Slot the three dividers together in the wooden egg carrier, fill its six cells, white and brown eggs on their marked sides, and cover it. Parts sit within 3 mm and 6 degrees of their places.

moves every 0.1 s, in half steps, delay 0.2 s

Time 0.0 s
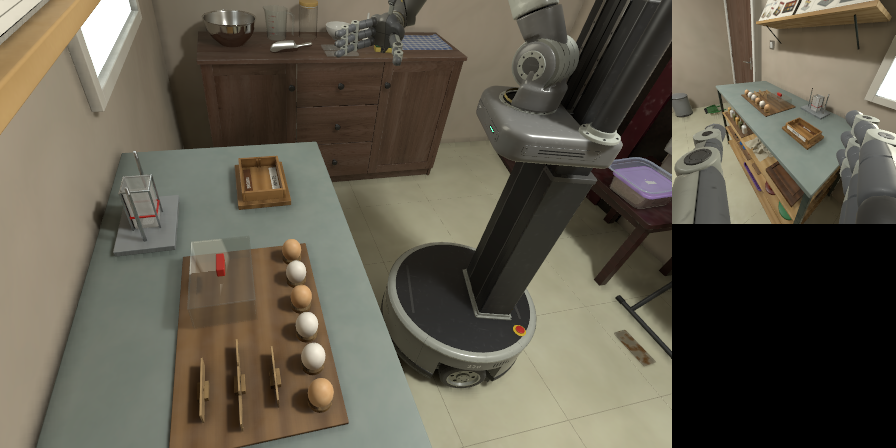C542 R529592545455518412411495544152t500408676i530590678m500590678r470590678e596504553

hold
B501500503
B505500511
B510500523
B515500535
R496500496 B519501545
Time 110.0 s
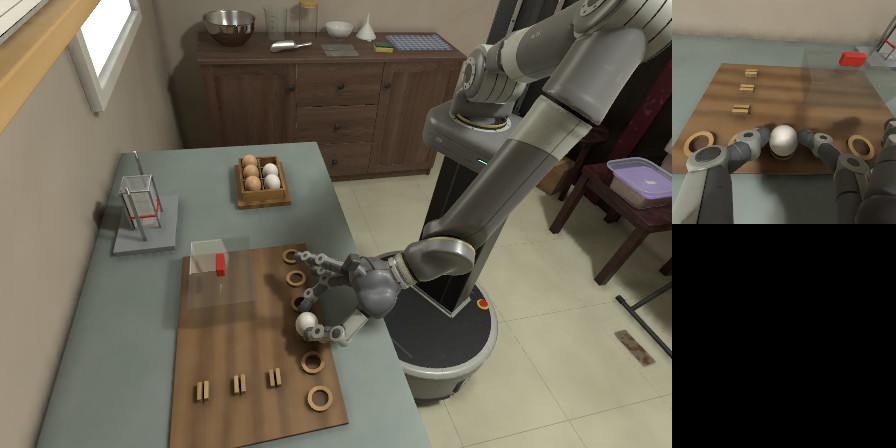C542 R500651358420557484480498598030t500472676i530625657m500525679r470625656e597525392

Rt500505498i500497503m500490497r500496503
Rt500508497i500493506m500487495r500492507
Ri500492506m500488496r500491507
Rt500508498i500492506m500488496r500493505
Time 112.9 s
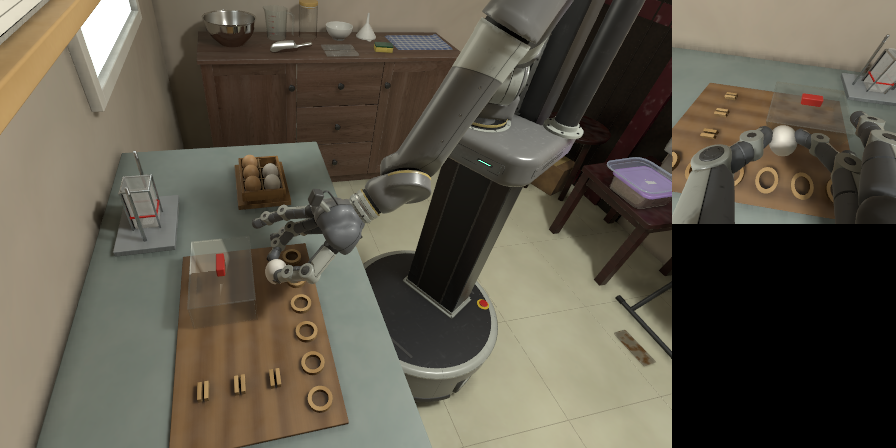C542 R481635381423557471464498593027t500473676i530595676m500524678r470595676e573505412

R454490597498482500500
R456490599500482500500
R460488601500480500500e440488572
R464490602500480500500e444492570
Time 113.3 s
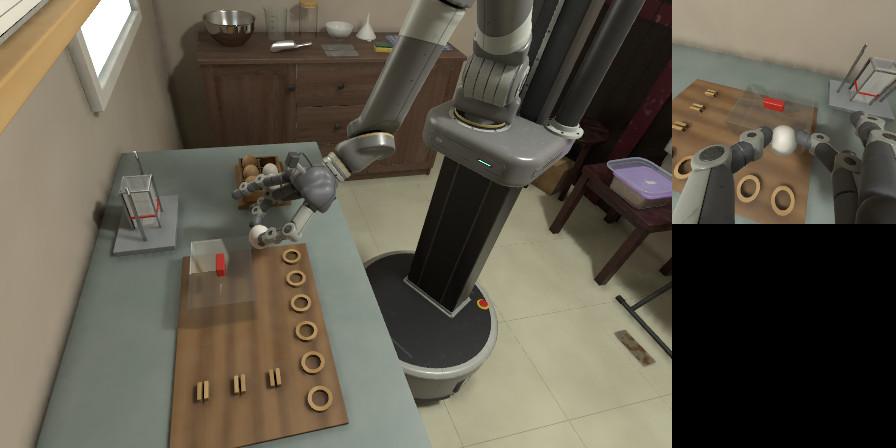C542 R471632402428557461451498587027t500473676i530595676m500524678r470595676e555500429

R468490602500482498500e448496570
R472492604500482498500e453498569
R476492604500482500500e455504565
R478494605500482500500e457510561
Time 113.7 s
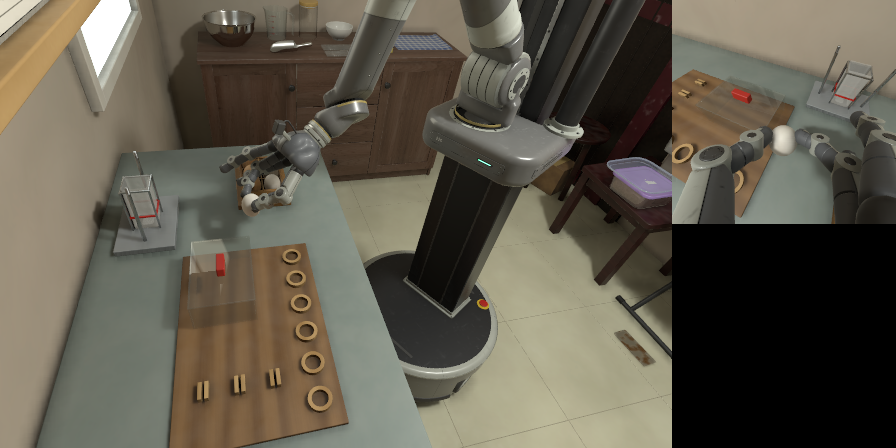C542 R464630425434557451440499580027t500473676i530595676m500524678r470595676e544499444

R482494605500482500500e459512559
R484496607500482500500e459516559
R490498608500482500500e459520559
R494500606500482500500e459524559
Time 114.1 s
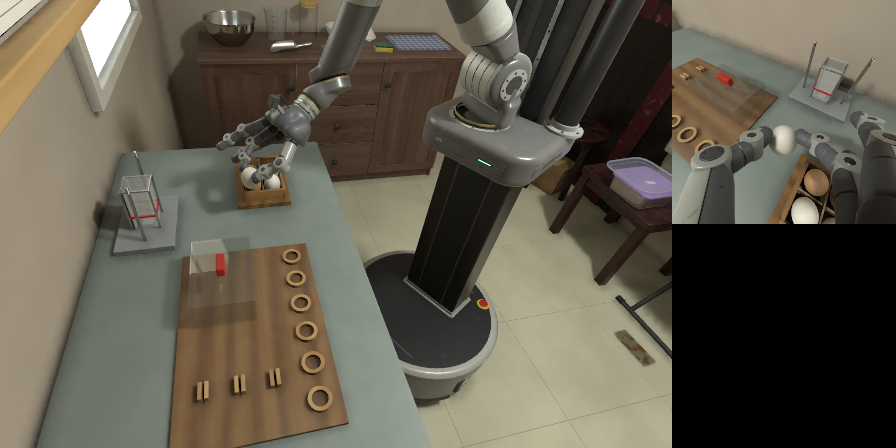C542 R460629448441557443429499571027t500473676i530595676m500524678r470595676e535502457

R498504606500482500500
R502508606502484500500
R506514603500486500500
R511522595500486500500
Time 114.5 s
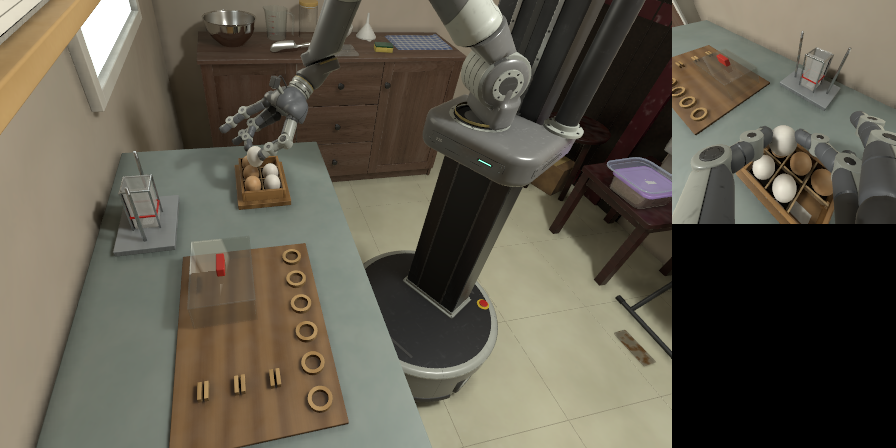C542 R460630472449558436421498561027t500473676i530595676m500524678r470595676e526508471

R512532577500488500500
R510538553500492500500e467542536
R506534527
R501528508
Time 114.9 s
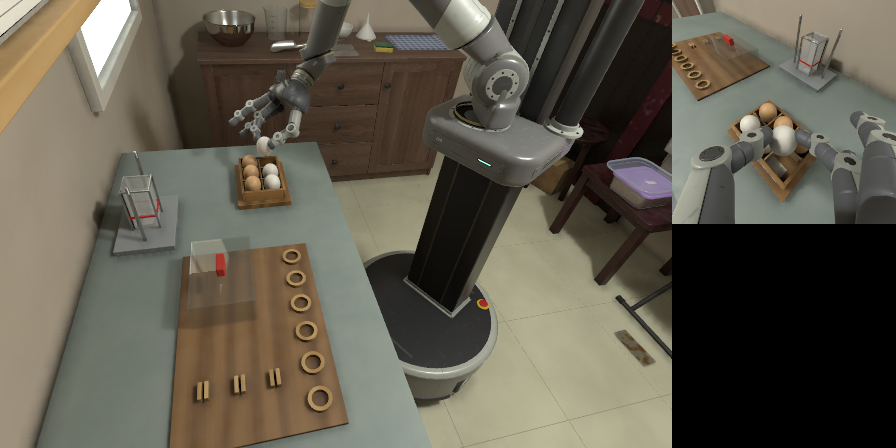C542 R463636489456557431415499553027t500473676i530595676m500524678r470595676e519517483

R500518500
R500510500
R500506500
hold
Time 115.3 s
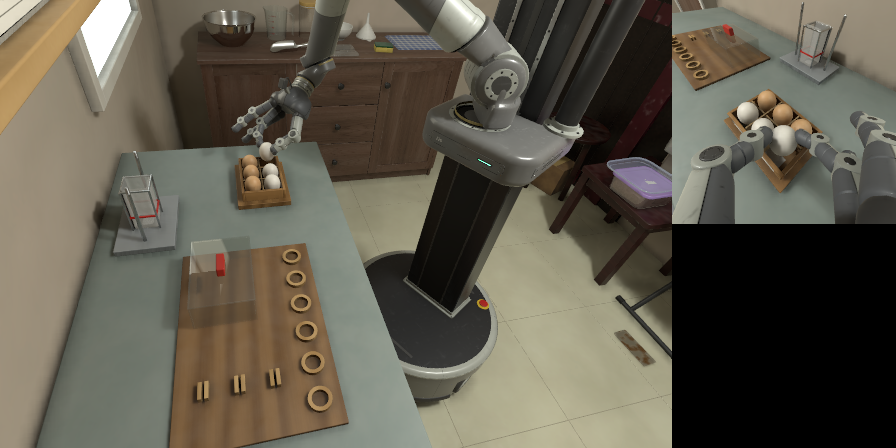C542 R463641490456557431415498553027t500473676i530595676m500524678r470595676e516521485

hold
R500500500
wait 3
R502508500
R504520500
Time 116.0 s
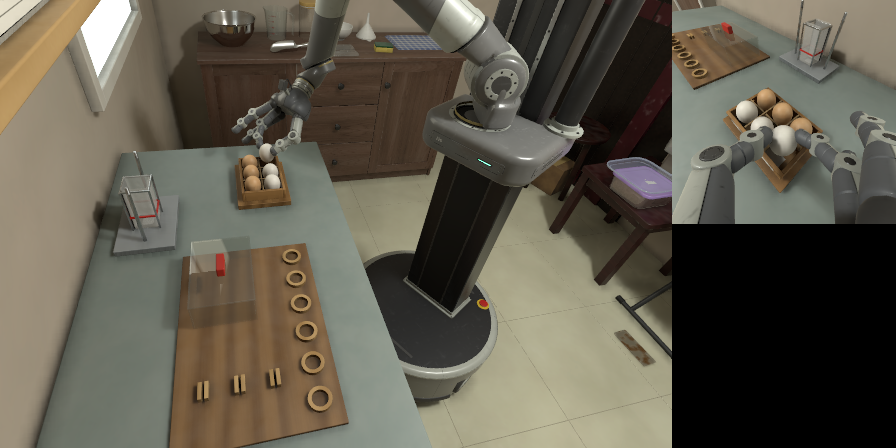C542 R463641490456558431415498553027t500473676i530595676m500524678r470595676e516521485

R504528500
R502532500
R500526500
R500516500t500508497m500488496
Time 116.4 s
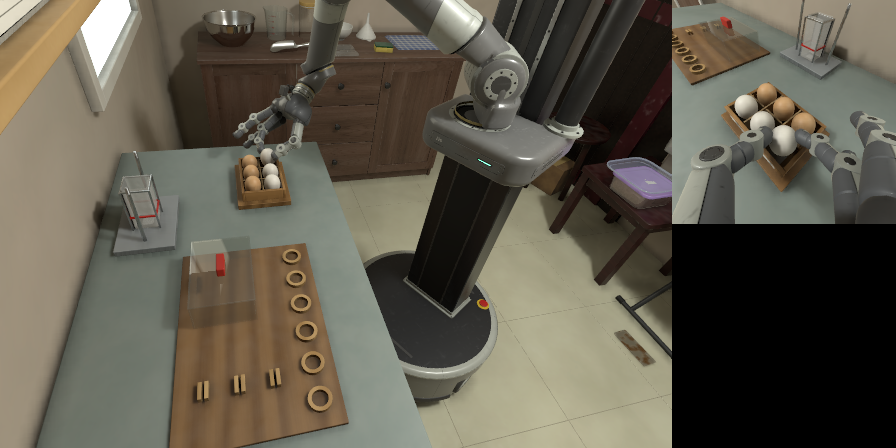C542 R463647490456558431415498553027t500473676i530595676m500524678r470595676e514525486

R500508500t500503499m500496499
R500504500t500499500m500501500
Rt500498500m500502500
Rt500496500m500503500
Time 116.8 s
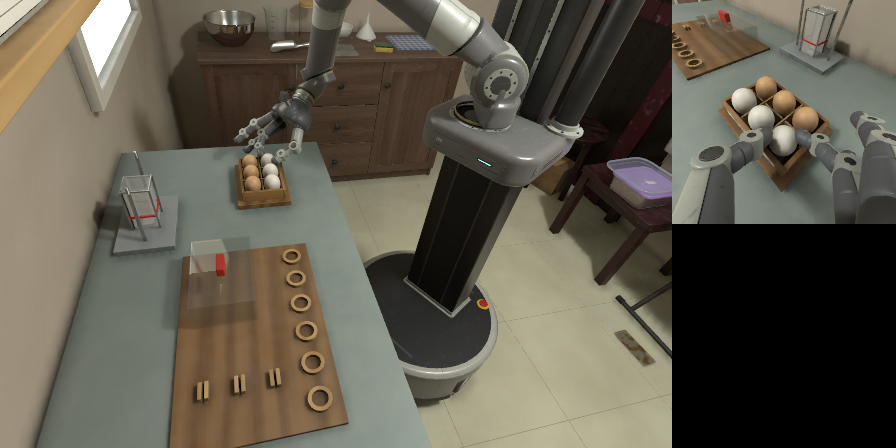C542 R463649490456557431415498553029t500473676i530595676m500525678r470595676e513527487

Rt500496500m500503500
Rm500503500
Ri500510495r500510495
R500494500i500517491r500517491
R500484500i500517491r500517490
R498468494500498500500i500516489r500516489
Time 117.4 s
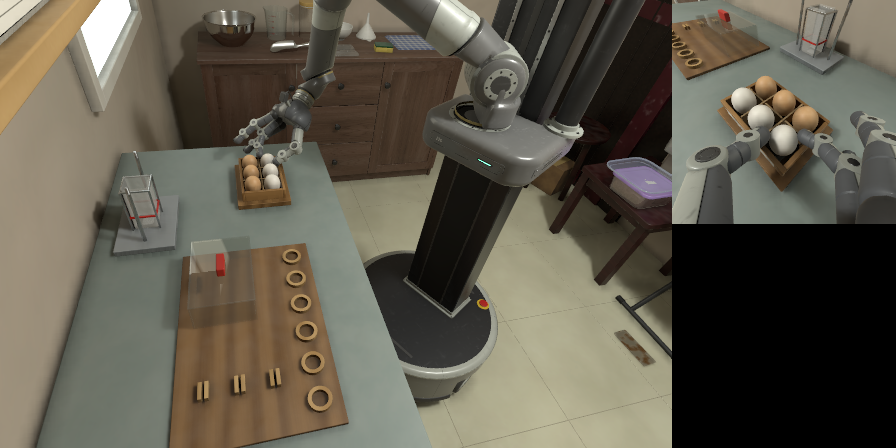C542 R463649490456558431415498553037t500468676i530599674m500529678r470599674e513526487

R495456484t500501500i500516488m500499500r500516488e518470477
R487454463500494500500t500505500m500495500
R479458436500488500500
R472464416500482500500t500501500m500499500
